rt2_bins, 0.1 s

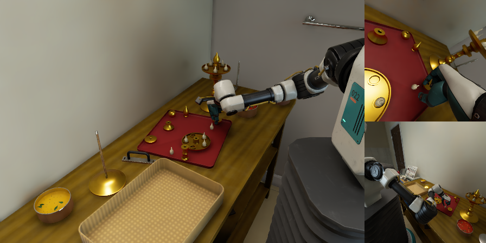R 321 -561 58, -12 -3 -99, 30 -95 -1, 12, tips 15 27 125, 15 65 125, 6 44 74, -10 40 66, -21 39 59. Base. Camera 423 505 728, 4 -84 -54, -100 -3 -2

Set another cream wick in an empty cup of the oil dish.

0 128 128 128 128 128 128 222 128 128 128 128 128 128 128 128 128 128 128 128 128 128 128 128 128 128
